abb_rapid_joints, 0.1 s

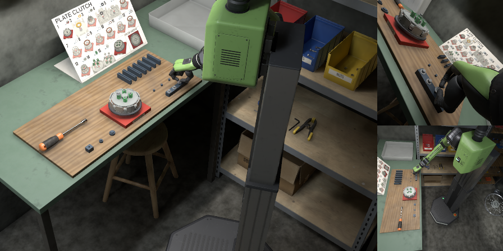R joints -36 43 91 -10 37, 303 -433 898, 17 -15 -97, 99 1 17, 0, tips 18 35 106, 19 55 108, 7 45 63, -10 43 56. Torso joints 931. Base. Camera -66 1304 2317, 13 -71 -69, -98 -21 4
MoveAbsJ [-35.9,43.0,90.7,-10.4,36.9], vmax, fine, tool0;
g_MoveTo 0.0;
Set_thumb [17.8,35.0,106.0];
Set_index [18.7,55.2,107.7];
Set_middle [6.8,44.8,62.8];
Set_ring [-10.3,42.6,56.0];
Set_torso [930.6];
Set_base [0.0,0.0,0.0];

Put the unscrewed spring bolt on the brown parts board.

MoveAbsJ [-36.3,43.2,89.0,-5.4,33.0], vmax, fine, tool0;
Set_thumb [18.2,40.4,103.5];
Set_index [19.4,49.9,104.9];
Set_middle [6.8,44.8,62.7];
Set_ring [-10.2,41.9,56.4];
